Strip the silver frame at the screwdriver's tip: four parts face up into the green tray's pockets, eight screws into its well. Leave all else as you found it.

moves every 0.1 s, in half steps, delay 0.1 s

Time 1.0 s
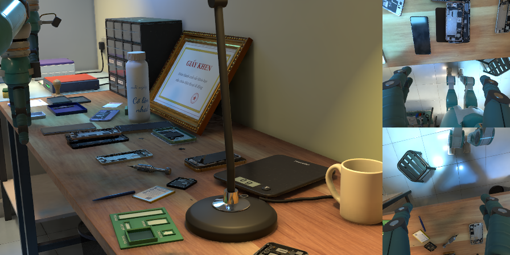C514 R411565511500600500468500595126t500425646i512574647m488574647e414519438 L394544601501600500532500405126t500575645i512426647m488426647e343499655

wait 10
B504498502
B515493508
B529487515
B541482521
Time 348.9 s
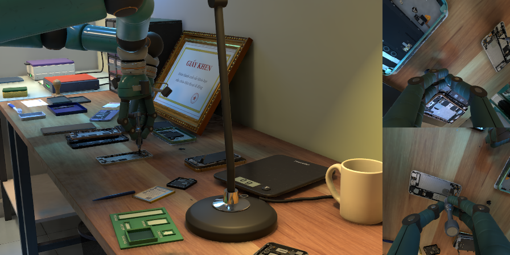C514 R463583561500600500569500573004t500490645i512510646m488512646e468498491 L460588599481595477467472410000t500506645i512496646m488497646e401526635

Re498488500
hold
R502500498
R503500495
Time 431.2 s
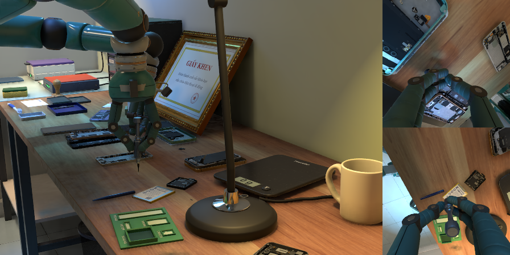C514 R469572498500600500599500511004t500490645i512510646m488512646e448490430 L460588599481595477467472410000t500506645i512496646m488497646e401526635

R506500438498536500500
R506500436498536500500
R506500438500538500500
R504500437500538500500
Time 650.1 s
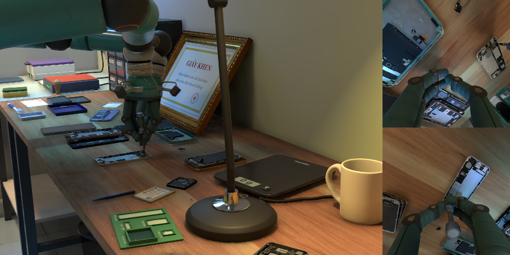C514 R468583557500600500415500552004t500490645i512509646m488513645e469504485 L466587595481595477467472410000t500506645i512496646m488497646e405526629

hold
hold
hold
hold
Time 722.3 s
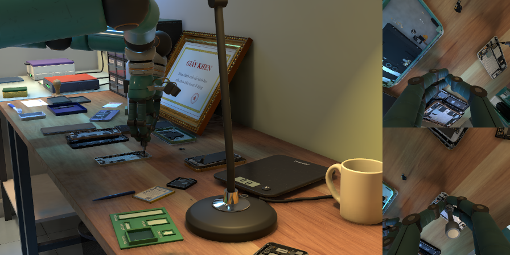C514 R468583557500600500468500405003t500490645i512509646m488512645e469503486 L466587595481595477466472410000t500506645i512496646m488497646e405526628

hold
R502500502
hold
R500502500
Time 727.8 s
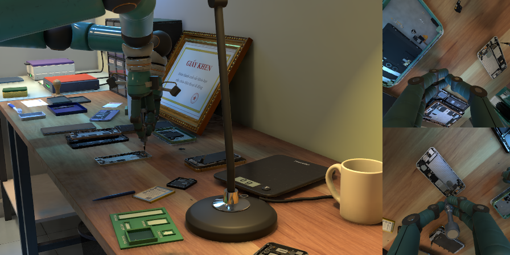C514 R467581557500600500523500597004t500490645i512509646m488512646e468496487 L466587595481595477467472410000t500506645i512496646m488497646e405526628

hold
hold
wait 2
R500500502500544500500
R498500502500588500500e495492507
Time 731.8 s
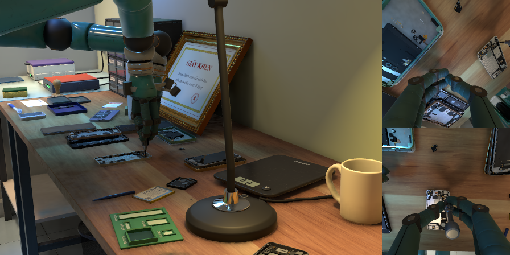C514 R468583558500600499553499415003t500490645i512509646m488512645e466490492 L466587595481595477467472410000t500506645i512496646m488497646e405526628

Rt500514493i500495498m500483493
R498502498
hold
R500504500
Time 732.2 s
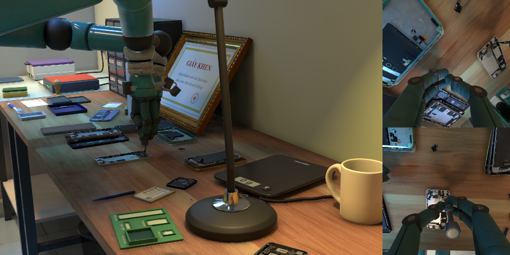C514 R468583558500600499553499415004t500490645i512509646m488513646e466490492 L466587595481595477466472410000t500506645i512496646m488497646e405526628

hold
R500504500
Rt500517492i500492497m500481491
Rt500516493i500493498m500482492
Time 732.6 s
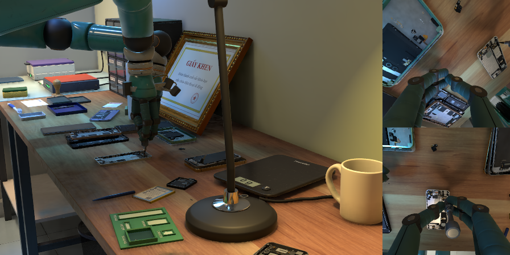C514 R468583558500600500553499415004t500490645i512509646m488513646e466490492 L466587595481595477466472410000t500506645i512496646m488497646e405526628

Rt500518491i500491496m500481491
Rt500520490i500490496m500479490
Rt500521489i500489495m500478489
hold
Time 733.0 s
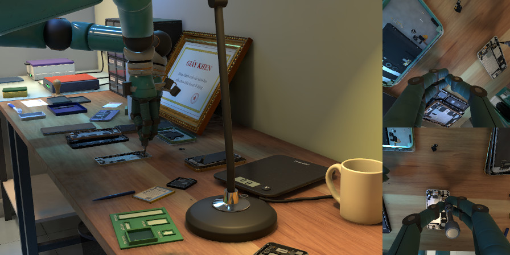C514 R468583558500600500553499415003t500490645i512509646m488513645e466490492 L466587595481595477467472410000t500506645i512496646m488497646e405526628

hold
hold
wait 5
R500500500
R500496500
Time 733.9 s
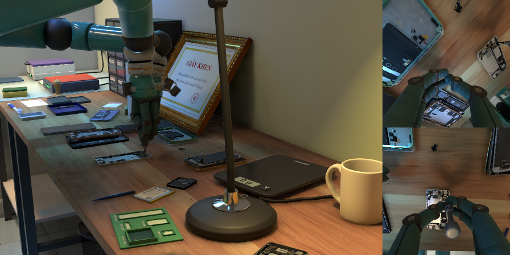C514 R468583558500600500553499415003t500490645i512509646m488512645e466490492 L466587595481595477466472410000t500506645i512496646m488497646e405526628

Re498494500
Rt500516492i500494497m500482492
R500502500t500514493i500495498m500483493
hold
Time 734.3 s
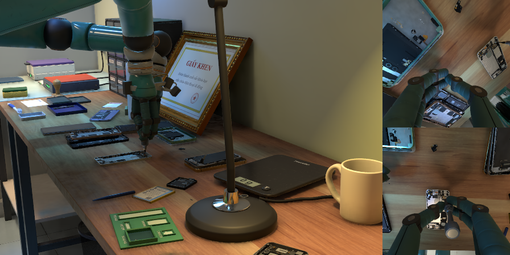C514 R468583558500600499553499415003t500490645i512509646m488512645e466490492 L466587595481595477466472410000t500506645i512496646m488497646e405526628

R500504500i500494498
R500504500
hold
Rt500517492i500492497m500481492
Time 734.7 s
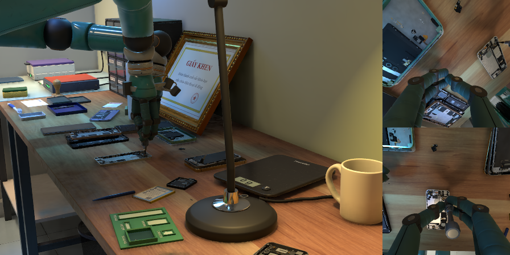C514 R468583558500600500553499415004t500490645i512510646m488513646e466490492 L466587595481595477466472410000t500506645i512496646m488497646e405526629

Rt500519490i500490496m500480490
Rt500521489i500489495m500478489
hold
hold
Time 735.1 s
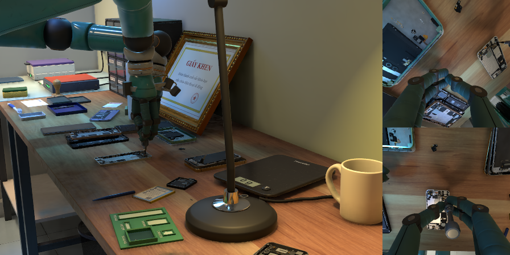C514 R468583558500600500553499415003t500490645i512509646m488513645e466490492 L466587595481595477467472410000t500506645i512496646m488497646e405526629

hold
hold
hold
hold
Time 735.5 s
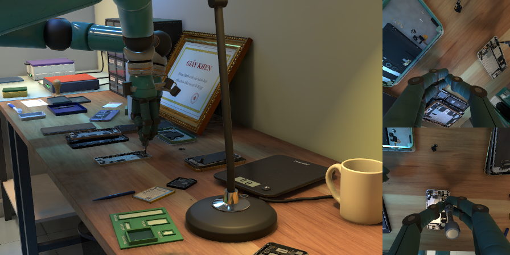C514 R468583558500600500553499415003t500490645i512509646m488512645e466490492 L466587595481595477467472410000t500506645i512496646m488497646e405526628

hold
hold
hold
hold
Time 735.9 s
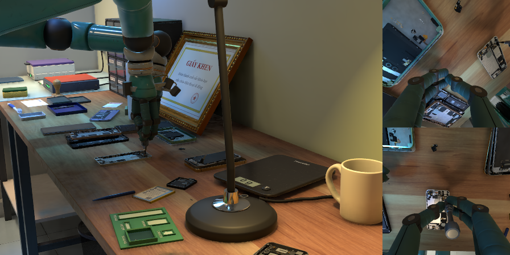C514 R468583558500600500553499415003t500490645i512509646m488512645e466490492 L466587595481595477466472410000t500506645i512496646m488497646e405526628

R500504500500472500500
R498504500500440500500
R498504498500416500500e504510497
R498504498498404500500
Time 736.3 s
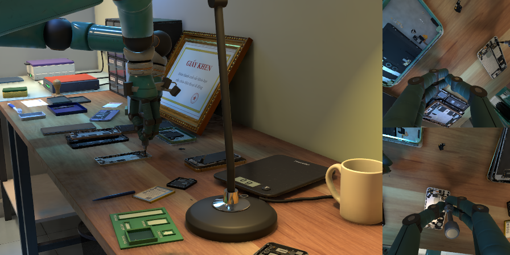C514 R468583558500600500575500433003t500490645i512509646m488512645e466491491 L466587595481595477466472410000t500506645i512496646m488497646e405526628

R498504498498398500500
R498504498498396500500e503510493
R497504496500396500500
R497504496498396500500
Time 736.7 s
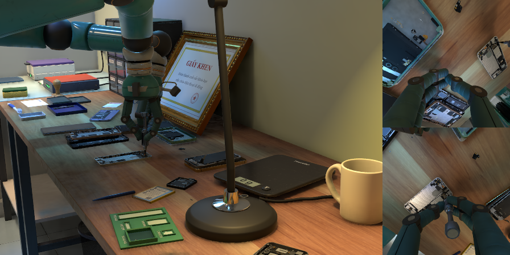C514 R467583558500600500600500492003t500490645i512509646m488512645e467493490 L466587595481595477466472410000t500506645i512496646m488497646e405526628

R499504496498396500500e503508493
R499504496498404500500
R499504496500440500500
R500504498500476500500
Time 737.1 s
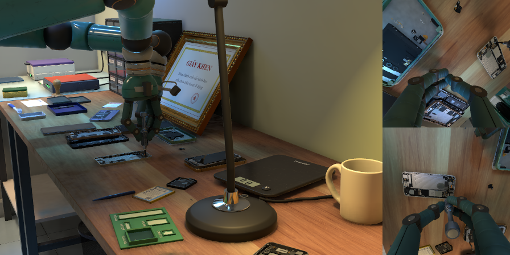C514 R467583558500600500579500562003t500490645i512509646m488512645e467495489 L466587595481595477466472410000t500506645i512496646m488497646e405526628

hold
hold
hold
hold
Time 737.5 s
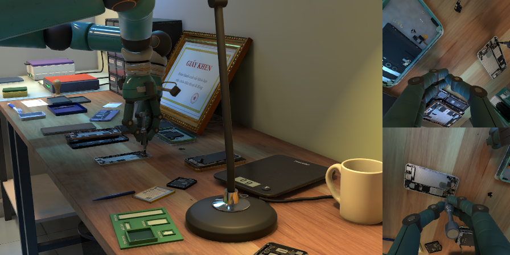C514 R467583557501600500572500570003t500490645i512509646m488512645e468495488 L466587595481595477467472410000t500506645i512496646m488497646e405526628

hold
hold
hold
hold
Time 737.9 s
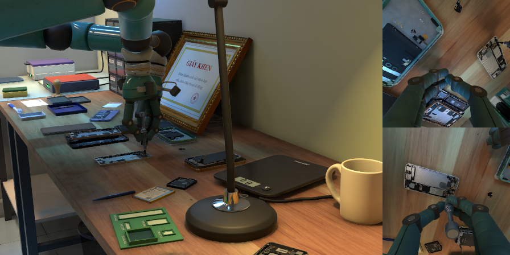C514 R467583557500600500572500570003t500490645i512509646m488512645e468495488 L466587595481595477466472410000t500506645i512496646m488497646e405526628

hold
hold
hold
hold
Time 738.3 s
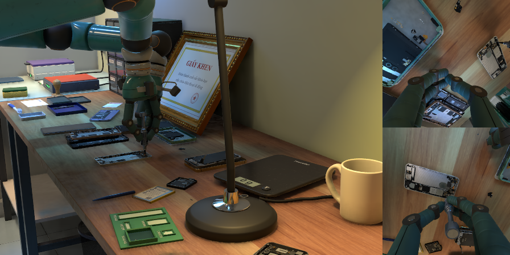C514 R467583557500600500572500570003t500490645i512509646m488512645e468495488 L466587595481595477466472410000t500506645i512496646m488497646e405526628

R502504498500472500500
R501504496498440500500
R501504496498416500500e502506498
R501504496498404500500
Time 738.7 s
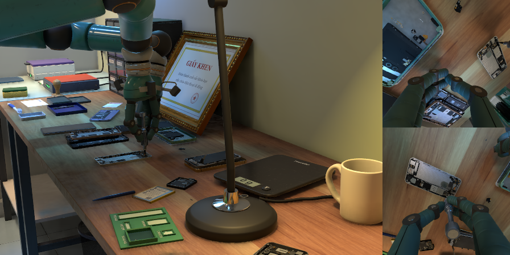C514 R467583557500600500555500583003t500490645i512509646m488512645e468496488 L466587595481595477466472410000t500506645i512496646m488497646e405526628

R501504496498398500500
R503504495498396500500e503508491
R503504495498396500500
R502504498498396500500
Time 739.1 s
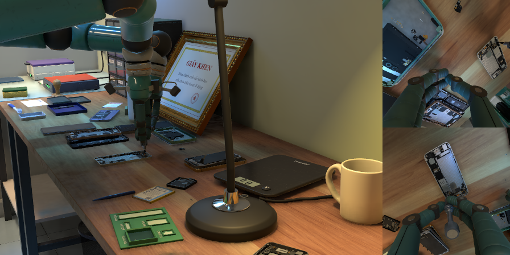C514 R467583556500600500476500597003t500490645i512509646m488512645e468498486 L466588595481595477466472410000t500506645i512496646m488497646e405526629

R502504498498396500500e502508498
R504504497498404500500
R502504498500438500500
hold
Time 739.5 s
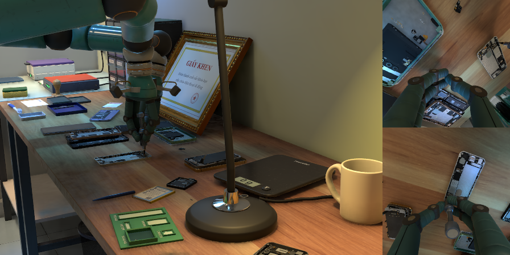C514 R468583556500600500419500558003t500490645i512509646m488512645e469500486 L466587595481595477466472410000t500506645i512496646m488497646e405526628

hold
R500504500498500500500
hold
hold
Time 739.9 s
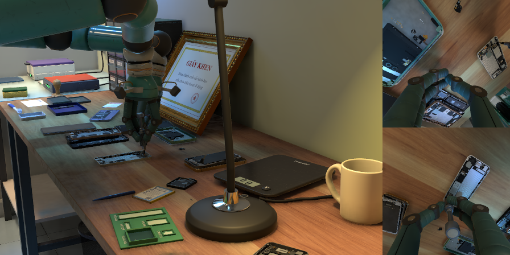C514 R468583556500600500416500554003t500490645i512509646m488512645e469500486 L466587595481595477467472410000t500506645i512496646m488497646e405526628

hold
hold
hold
hold
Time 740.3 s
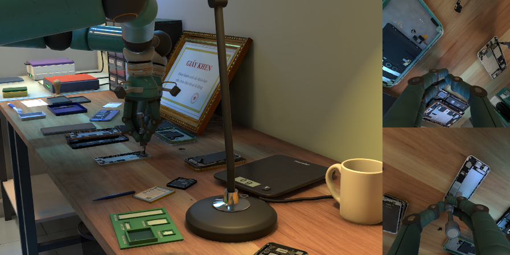C514 R468583556500600500416500554003t500490645i512509646m488512645e469500486 L466587595481595477466472410000t500506645i512496646m488497646e405526628

hold
hold
hold
hold
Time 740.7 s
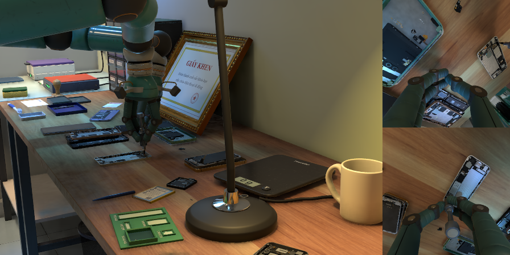C514 R468583556500600500416500554003t500490645i512509646m488512645e469500486 L466587595481595477466472410000t500506645i512496646m488497646e405526628

hold
R500498498
R500494498
Rt500519490i500492497m500481491
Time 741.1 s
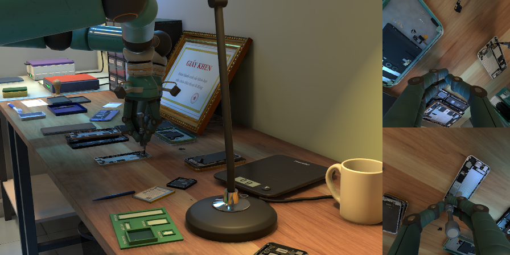C514 R468583556500600500416500554003t500490645i512509646m488512645e469500486 L466587595481595477467472410000t500506645i512496646m488497646e405526628

Rt500515493i500495499m500484493
Ri500495498
R502500500
hold
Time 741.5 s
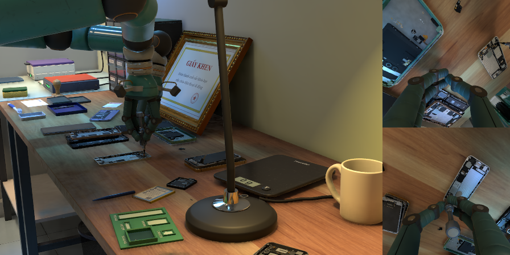C514 R468582556500600500416500554004t500490645i512510646m488513646e469500486 L466587595481595477466472410000t500506645i512496646m488497646e405526628

R500502500
R500504500
R500506500
hold
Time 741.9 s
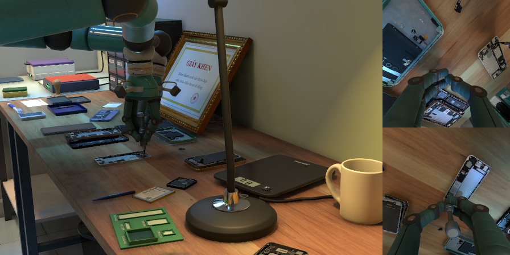C514 R468583556500600500416500554004t500490645i512510646m488513646e469500486 L466587595481595477467472410000t500506645i512496646m488497646e405526628

R500504500
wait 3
Rt500516492i500493497m500483492
Rt500518491i500492497m500481492
Rt500520489i500490496m500480491
Rt500521488i500489495m500479490
hold
hold
